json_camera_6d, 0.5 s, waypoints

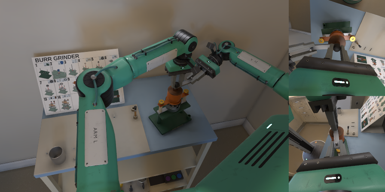R 215 -75 922, -77 64 1, -51 -63 59, 17. L 141 -53 882, -3 70 72, -96 19 -22, 24. Base. Camera 841, 3 -70 -71
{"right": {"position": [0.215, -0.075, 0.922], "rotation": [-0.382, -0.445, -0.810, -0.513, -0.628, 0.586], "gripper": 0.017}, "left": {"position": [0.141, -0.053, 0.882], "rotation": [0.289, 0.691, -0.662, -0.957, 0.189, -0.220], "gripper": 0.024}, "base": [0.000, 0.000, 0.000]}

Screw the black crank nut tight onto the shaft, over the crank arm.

{"right": {"position": [0.215, -0.075, 0.922], "rotation": [-0.381, -0.445, -0.811, -0.514, -0.627, 0.586], "gripper": 0.000}, "left": {"position": [0.141, -0.053, 0.882], "rotation": [-0.723, 0.480, -0.497, -0.691, -0.533, 0.489], "gripper": 0.000}, "base": [0.000, 0.000, 0.000]}
